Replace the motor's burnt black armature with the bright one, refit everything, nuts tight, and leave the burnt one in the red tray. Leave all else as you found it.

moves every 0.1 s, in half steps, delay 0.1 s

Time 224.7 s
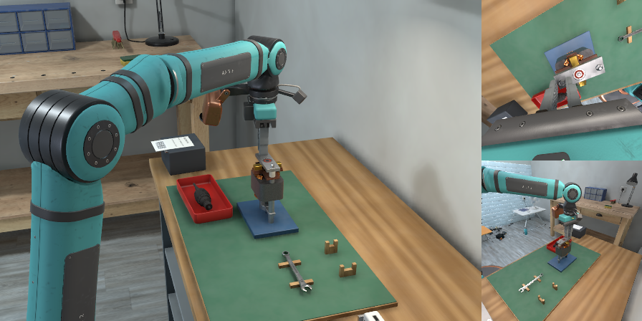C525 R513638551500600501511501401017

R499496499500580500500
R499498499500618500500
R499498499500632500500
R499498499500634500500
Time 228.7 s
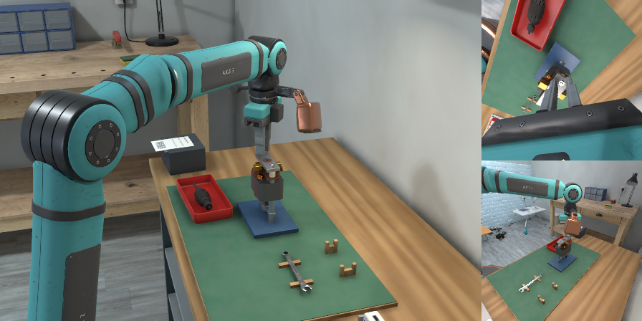C525 R513638551500600500536500593017

R499498496501366499500
R499498499500366500500
R499498499500366500500
R499496499500366500500
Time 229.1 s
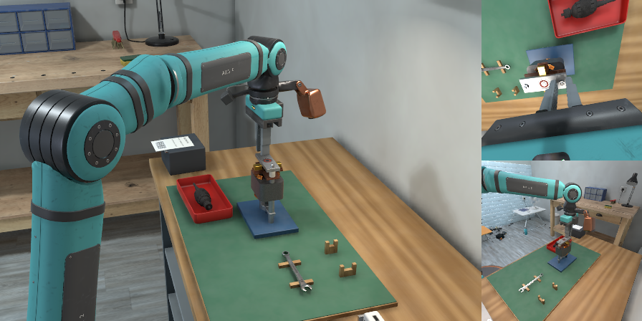C525 R513638551500600500455500589017

R499496496500366500500
R499496496500366500500
R499498499500366500500
R499498499501366501500
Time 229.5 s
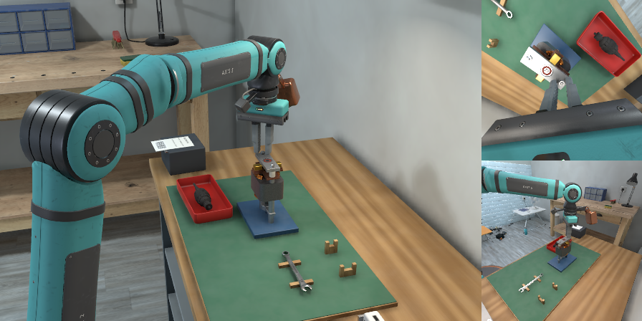C525 R513638551500600499404501527017

R499498499501366501500
R500496497501366501500
R499496499500366500500
R499496499500364500500
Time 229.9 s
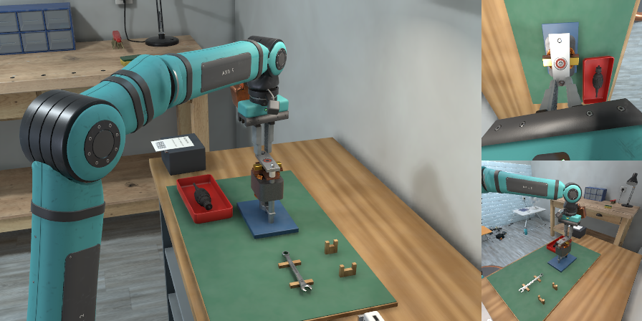C525 R513638551500600500415500447017

R497498497500364500500
R499498496500366500500
R499496496500370500500
R499496499500404500500
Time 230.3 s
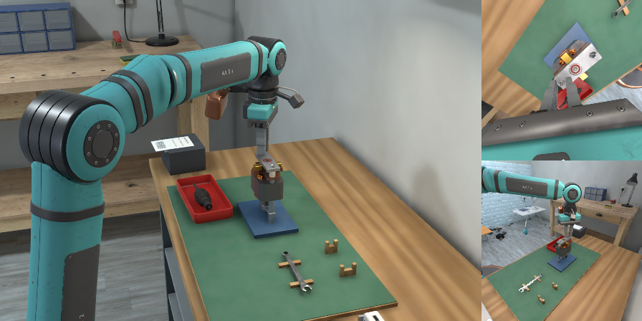C525 R513639551500600500482500402017

R499496499500450500483
R499498499500520500500
R499498499500580500500
R499498499500618500500
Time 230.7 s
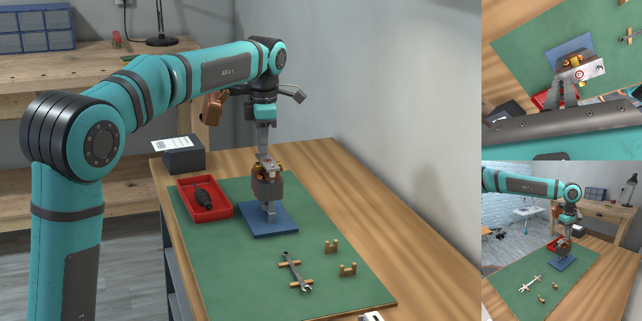C525 R513638551500600500503500400009

R499498499500632500500
R499498499500634500500
R499498499501634501500
R499498499501634499500
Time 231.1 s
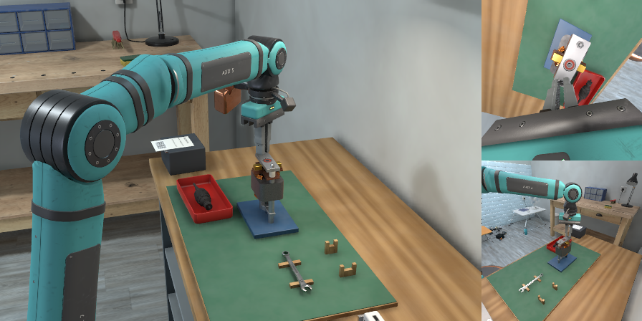C525 R513638551500600499430500428009

R499498499501634499500
R499498499501634499500
R499498499501634499500
R499498499501634499500
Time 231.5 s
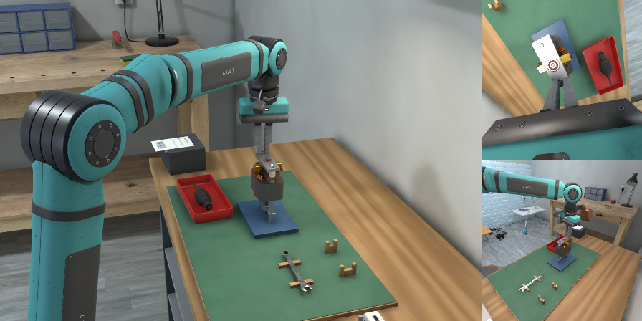C525 R513638551500600500400500503009

R499498499500634500500
R499498499500634500500
R499498499500634500500
R499498499500634500500
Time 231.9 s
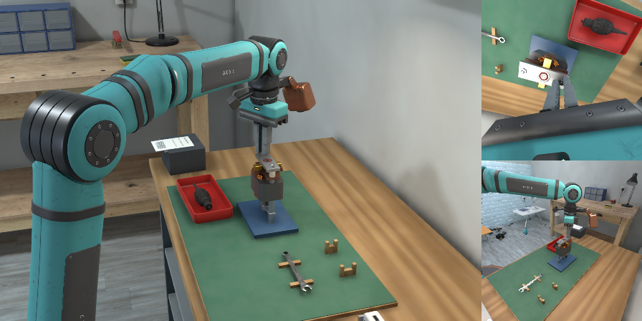C525 R513638551499600500435500576009

R499498499499634499500
R499498499499634499500
R499498499500634500500
R499498499500634500500
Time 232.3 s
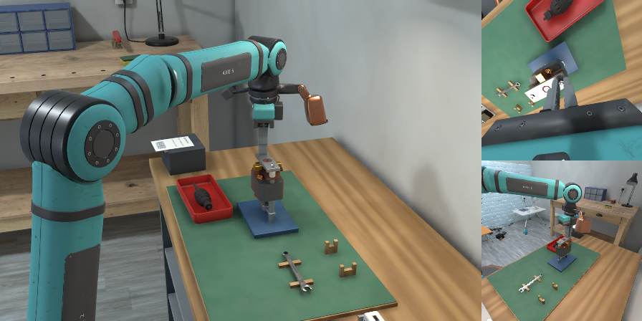C525 R513638551500600500512500599009

R499498499500634500500
R499498499500634500500
R499498499500634500500
R499498499500634500500
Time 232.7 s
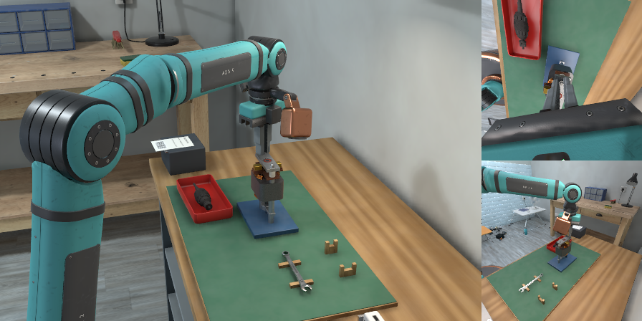C525 R513639551500600500582500558009

R499498499500634500500
R499498499500634500500
R499498499501606501500
R499498499501560501500
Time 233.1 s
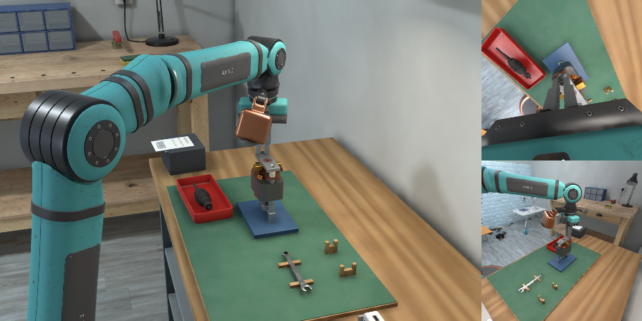C525 R513639551500600500598499480009

hold
hold
hold
R499498499501494499510
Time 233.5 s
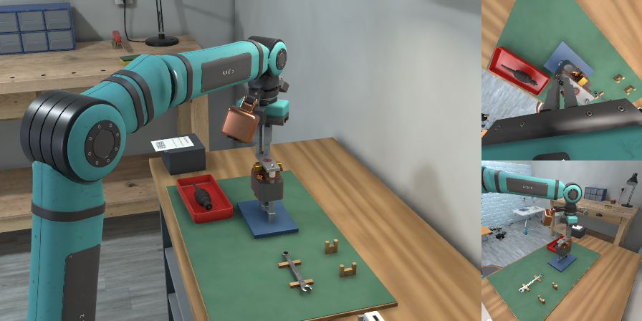C525 R513639551500600500593500464009

R499498499501454499508
R499498499500410500500
R499496496500378500500
R499496496500368500500
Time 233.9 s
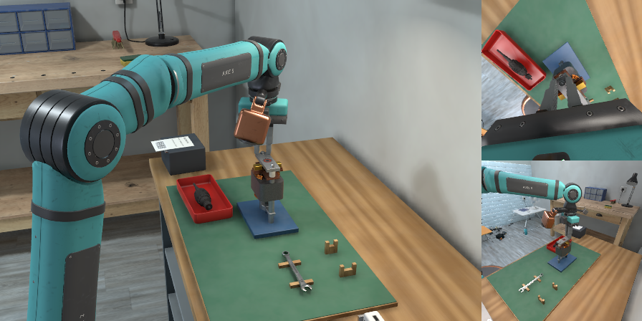C525 R513639551500600500600500496017

R497496497501366499500
R497496497501366499500
R499498499501366499500
R499498499500366497500
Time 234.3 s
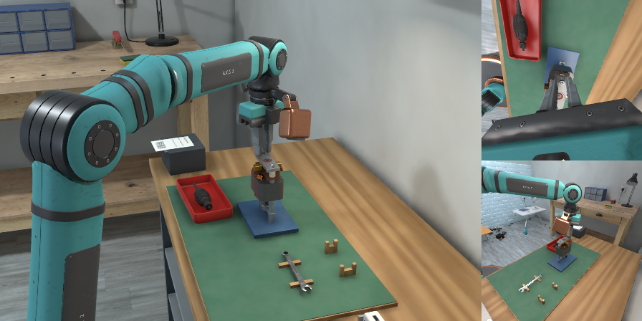C525 R513639551500600500570500571017

R499498499500366497500
R497496497500366500500
R499496496500366500500
R500496497500366500500
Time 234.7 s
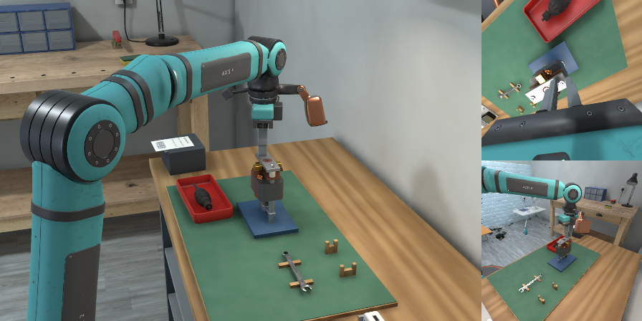C525 R513639551500600500495500600017

R499496499501366499500
R499496499501366499500
R497498497500366500500
R499498496500366500500
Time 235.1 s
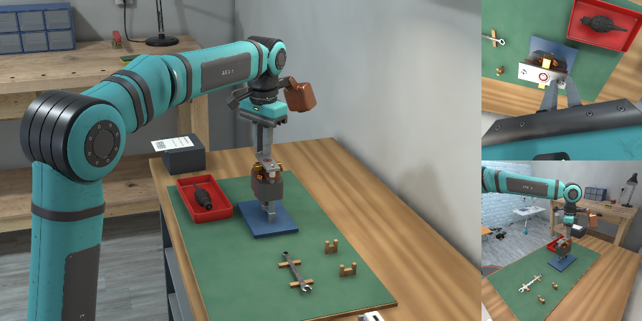C525 R513639551500600500423500564017

R499498499500366500500
R500496497501366501500
R499496499500366500500
R499496496500366500500
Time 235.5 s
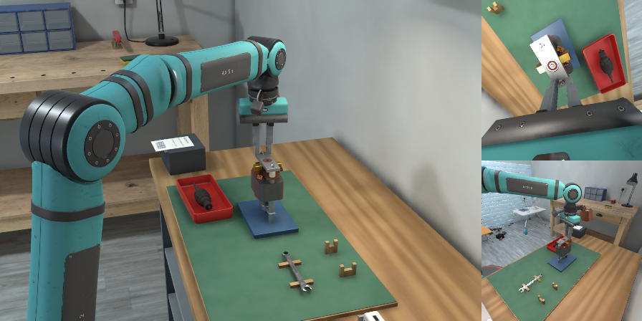C525 R513639551500600500401500486017

R497498497500366500500
R497498497500366500500
R499498499500366500500
R499496499500366500500
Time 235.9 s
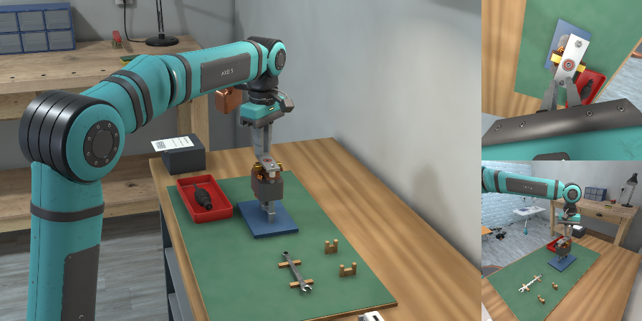C525 R513639551501600500443501418017

R500496497500368500500
R500496497500402500500
R499498499499450501483
R499498499499520501500
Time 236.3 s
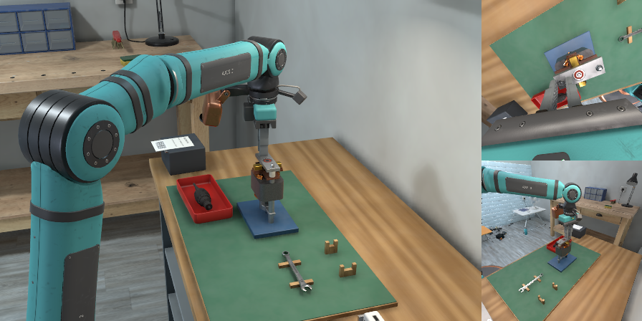C525 R513639551500600501511501401017

R499498499500580500500
R497498497500618500500
R497498497500632500500
R497498497500634500500
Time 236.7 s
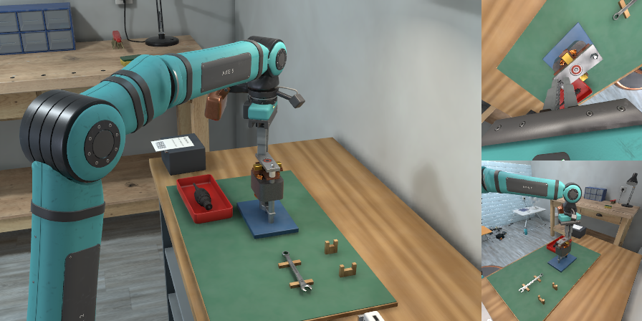C525 R513639551500600500465500406009

R499498499500634500500
R499498499501634499500
R499498499501634499500
R499498499501634499500
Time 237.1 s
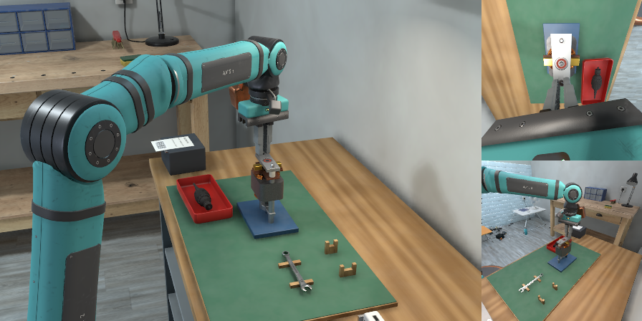C525 R513639551500600500407500462009

R499498499501634499500
R499498499501634499500
R499498499501634499500
R499498499500634500500
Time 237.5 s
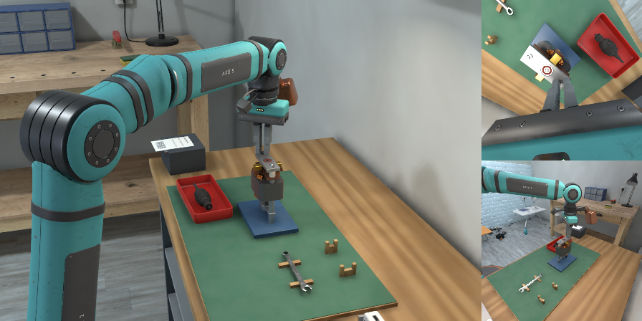C525 R513639551500600500410500543009

R499498499500634500500
R499498499500634500500
R499498499500634500500
R499498499500634500500
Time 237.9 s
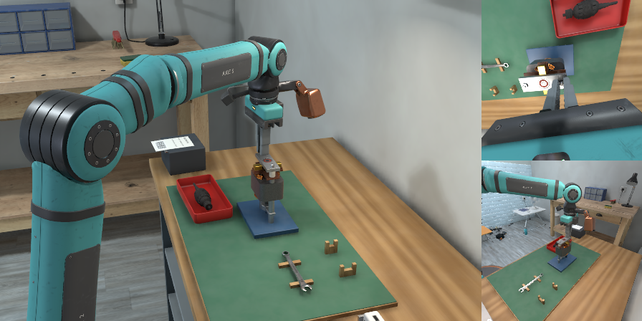C525 R513639551500600500471500596009

R499498499500634500500
R499498499500634500500
R499498499500634500500
R499498499500634500500
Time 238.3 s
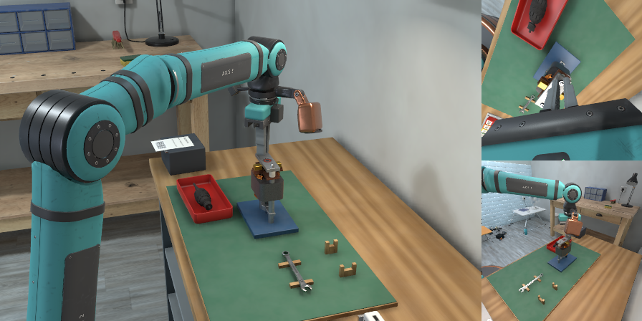C525 R513639551500600500551500586009

R499498499500634500500
R499498499500634500500
R499498499500636500500
R499498499501634501500
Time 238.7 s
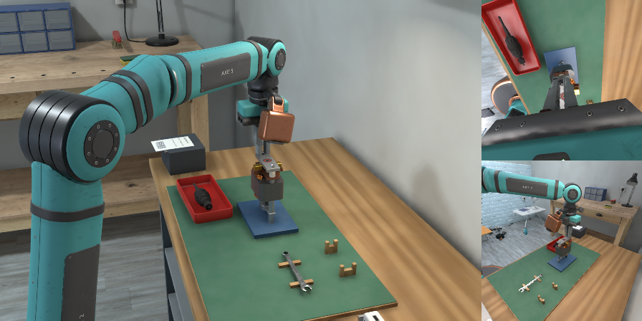C525 R513639551501600500598499520009

R497498497501606501500
R497498497501560501500
hold
hold
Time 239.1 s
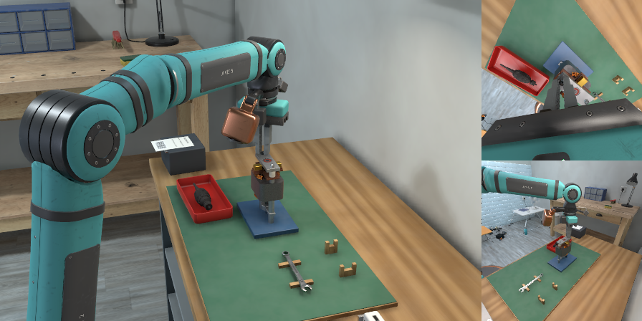C525 R513639551501600500593499464009

hold
R497498497500494500510
R497498497500454500508
R499498499500410500500
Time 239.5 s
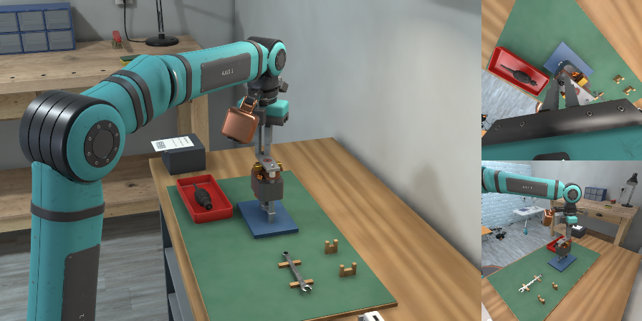C525 R513639551500600500594500466018

R500496497500378500500
R500496497500368500500
R497496497500366500500
R497496497500366500500
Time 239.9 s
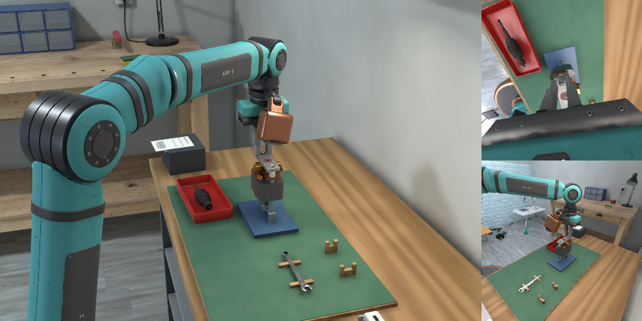C525 R513639551500600500593500537017

R499498499500366500500
R499498499501366499500
R499498499501366499500
R497496497501366499500
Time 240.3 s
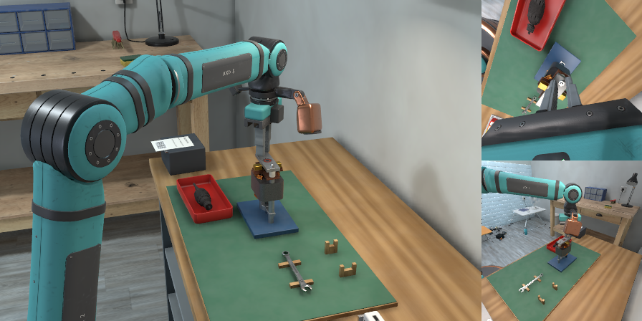C525 R513639551499600500536500593017

R499496496501366499500
R500496497501366499500
R500496497501366499500
R499498499500366500500
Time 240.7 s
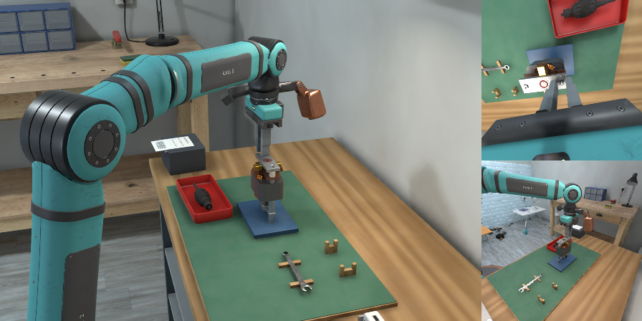C525 R513639551500600500455500589017

R497498497500366500500
R497498497500366500500
R497496497501366499500
R499496499500366500500
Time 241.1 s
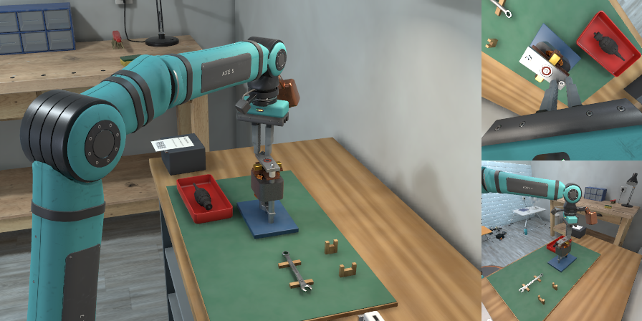C525 R513639551500600500404500527017

R500496497500366500500
R500498497500366500500
R500498497500366500500
R497496497500366500500
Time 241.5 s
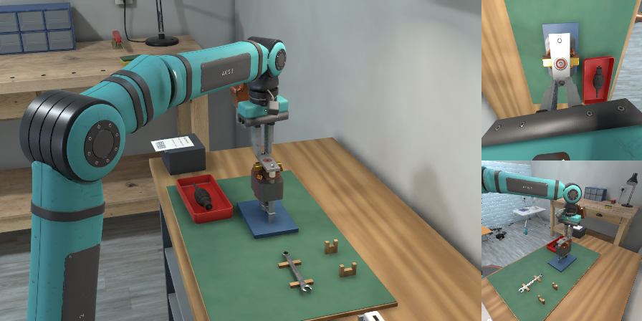C525 R513639551501600500415500447017

R499496499500366500500
R499496499500366500500
R499498499500368500500
R499498499499402501500
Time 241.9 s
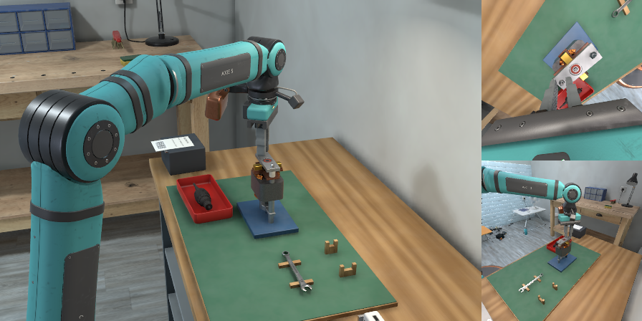C525 R513639551501600501481501402017

R499498499499450501483
R499496499500518500500
R497496497500578500500
R497496497500614500500
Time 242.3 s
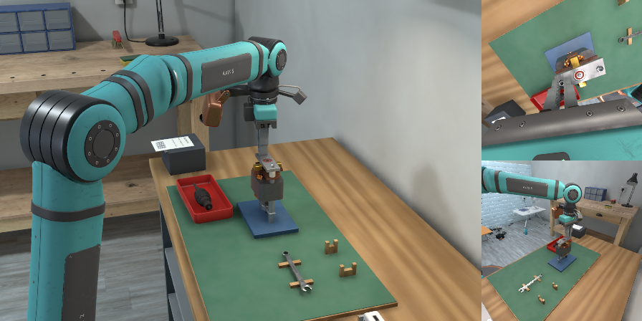C525 R513639551500600500503500400009

R499496499500628500500
R499496499500630500500
R499496499501630499500
R499496499501630499500
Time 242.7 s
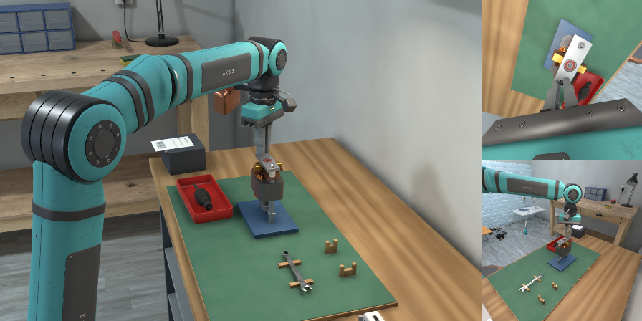C525 R513639551500600499432499426009

R499496499501630499500
R499496499501630499500
R499496499501630499500
R499496499501630499500
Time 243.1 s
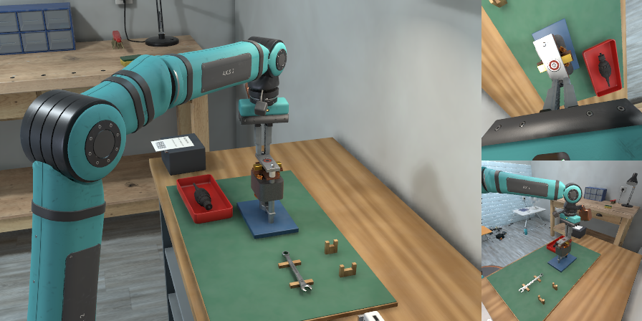C525 R513639551500600500400500498009

R499496499501632499500
R499496499501632499500
R499496499500630500500
R499496499500630500500
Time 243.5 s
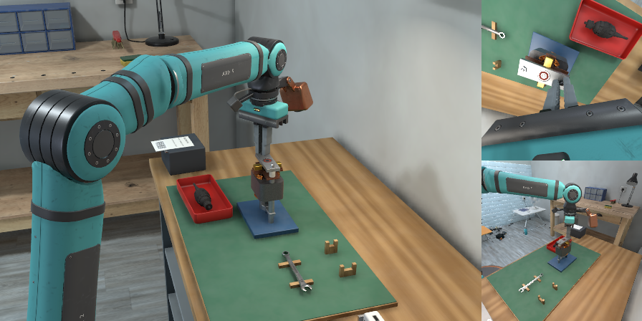C525 R513639551500600500430500571009

R499496499500628500500
R499496499500612500500
R499496499500592500500
R499496499500576500500
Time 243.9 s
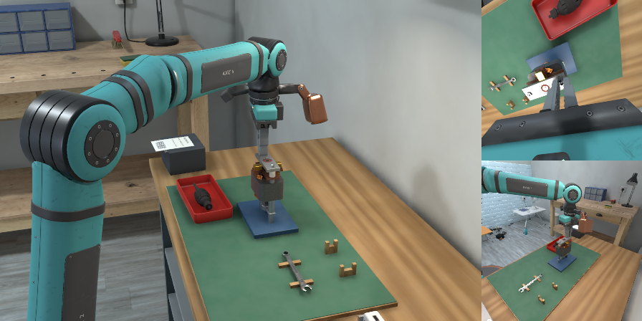C525 R513639551500600500496500600009

R499496499500568500500
R499496499500566500500
R499496499500566500500
R499496499500566500500
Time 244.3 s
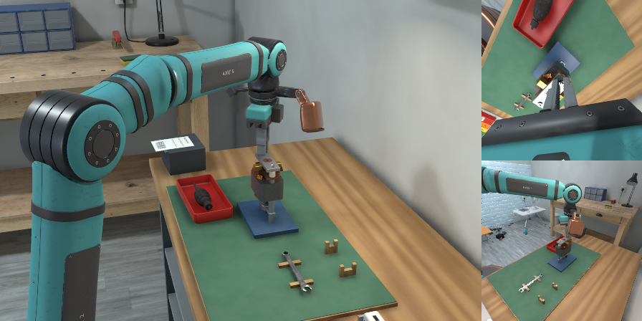C525 R513639551500600500539500592009

R499496499500566500500
R499496499500500500500
hold
hold
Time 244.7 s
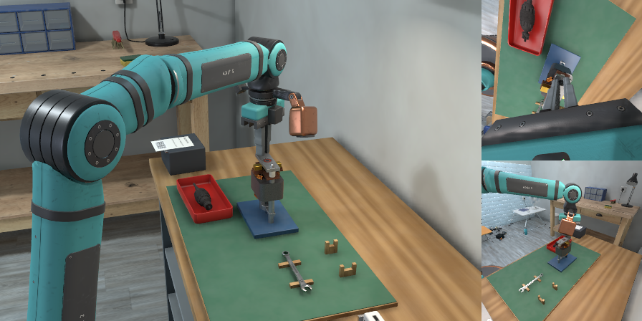C525 R513639551500600500557500582009

hold
hold
R499496499501498499510
R499496499501498499509
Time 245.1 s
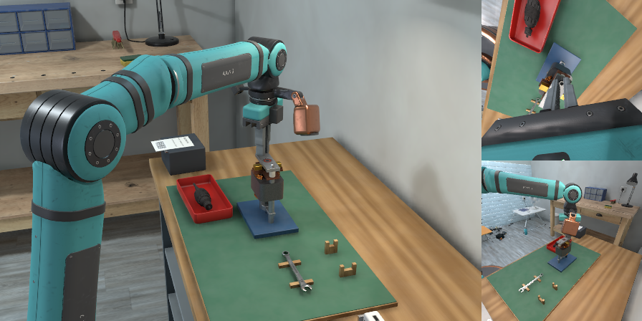C525 R513639551500600500553500585012

hold
hold
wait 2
R500482494
R502466487500498500500
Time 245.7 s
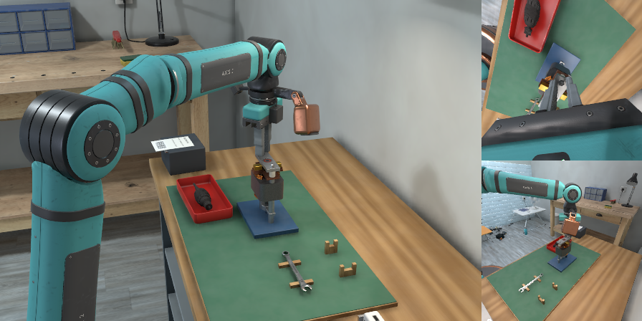C525 R513639551500600500552500585018

R506458462500488500500
R513462434500474500510
R520474403500444500500
R525488385500416500500
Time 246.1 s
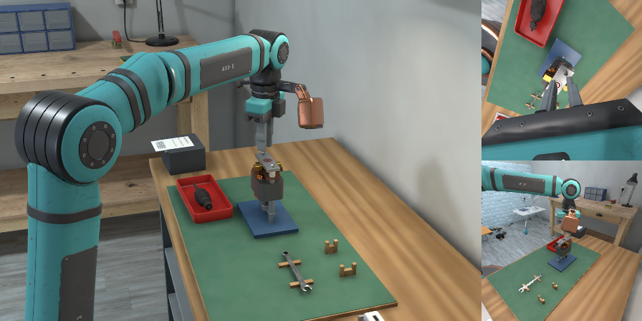C525 R514633546500600500546500589028

R525506379500396500500
R525516382500390500500
R524526386500388497500
R523532389500386497500
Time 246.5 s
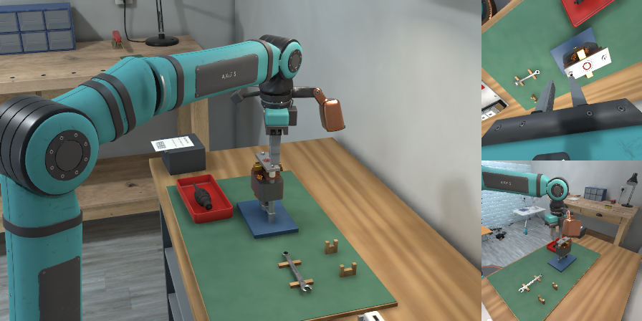C525 R519634526499600500491500600028

R522540393500386497500
R522548396500386500500
R521560402500386500500
R520568406499386499500
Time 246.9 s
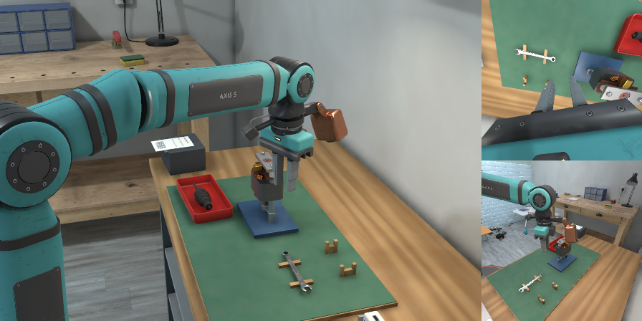C525 R524641507500600501429500570028

R518582416499388499500
R515594427499388499500
R511602444500404500500
R507604461500428500500
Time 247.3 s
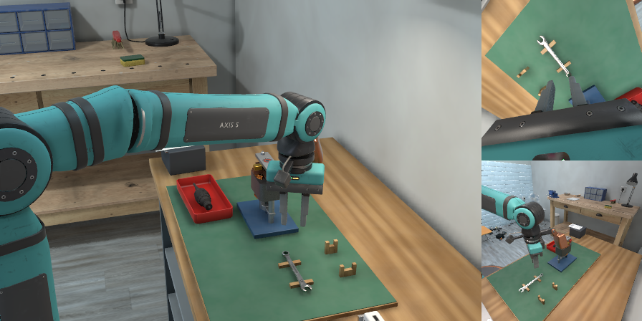C525 R527655492500600500400500508028

R505588476500458500500
R501564489500480500500
R499536496
R499516499
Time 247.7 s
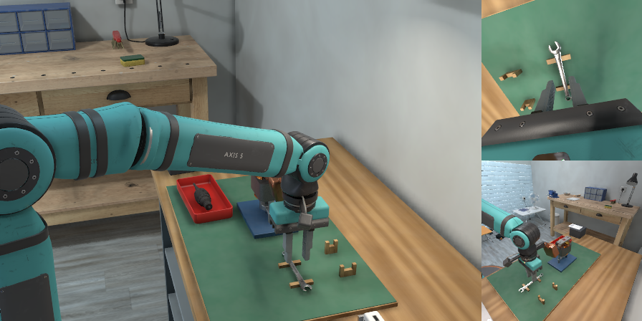C525 R529672487500600500403500474028

hold
R499500499
hold
hold
hold
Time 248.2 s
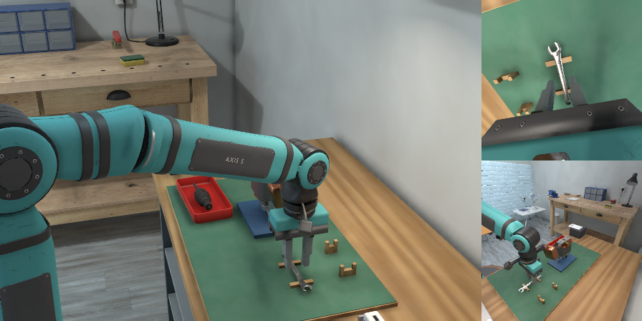C525 R529674487500600500403500474028

R497508497
R496516496
R496522496
R499518499
R499512499
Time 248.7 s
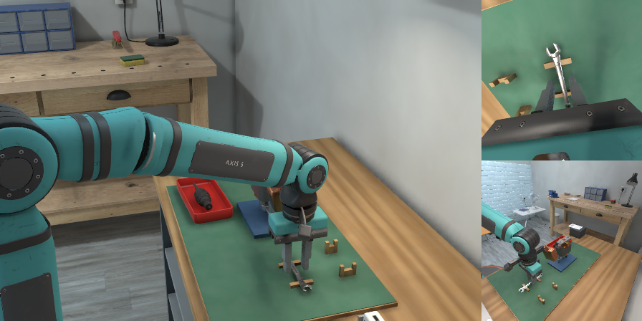C525 R528677487500600500403500474028

hold
hold
hold
R499498499500502500472
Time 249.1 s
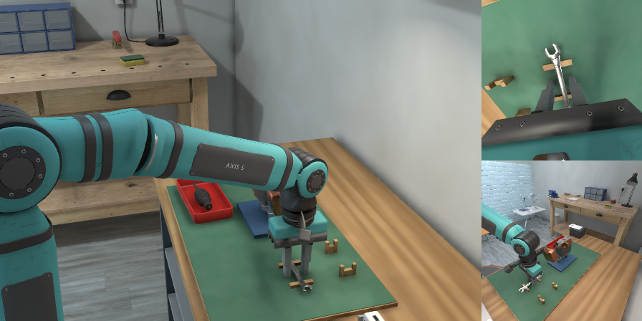C525 R528679487500600500403500474028

hold
hold
hold
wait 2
R499478499
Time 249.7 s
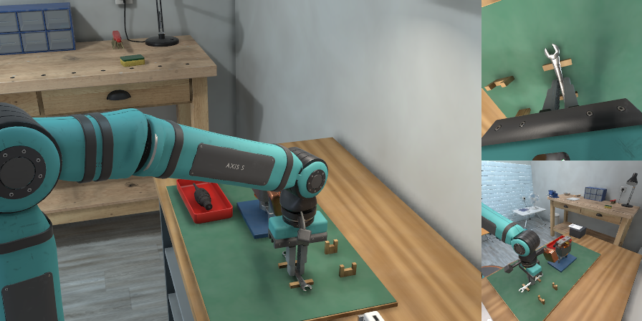C525 R528679487500600500403500475010

R500456500500504500500
R500424506501518499500
R501398513501538499500
R503384530500564500500
